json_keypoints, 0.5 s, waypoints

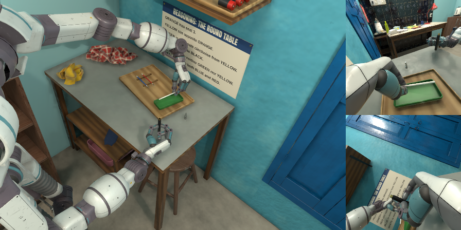R 570 193 105, 14 96 25, 99 -14 2, 0, tips 24 42 134, 27 68 136, 8 56 79. L 708 457 67, -31 -19 -93, -50 86 -1, 0, tips 22 -49 153, 25 -66 155, 8 -56 79. Base. Camera 368 -681 1110, 20 67 -72, 98 -20 8
{"right": {"points": [553.3, 77.3, 75.5, 559.6, 194.0, 104.8, 579.4, 191.1, 105.2], "thumb": [24.0, 42.4, 133.9], "index": [27.4, 68.3, 136.1], "middle": [8.4, 55.9, 78.8]}, "left": {"points": [745.8, 479.4, 178.5, 703.0, 465.3, 66.8, 713.1, 448.1, 66.9], "thumb": [21.8, -49.3, 153.0], "index": [24.9, -65.8, 154.5], "middle": [8.5, -55.8, 79.1]}, "base": [0.0, 0.0, 0.000]}

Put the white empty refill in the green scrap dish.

{"right": {"points": [554.0, 77.4, 75.8, 560.2, 194.1, 105.1, 580.1, 191.2, 105.5], "thumb": [25.5, 52.5, 129.8], "index": [29.2, 57.3, 128.3], "middle": [8.4, 56.0, 78.7]}, "left": {"points": [745.8, 479.5, 145.1, 702.3, 466.3, 33.6, 712.3, 449.0, 33.6], "thumb": [24.0, -53.6, 151.9], "index": [25.9, -61.7, 153.5], "middle": [8.5, -55.8, 79.9]}, "base": [0.0, 0.1, 0.000]}
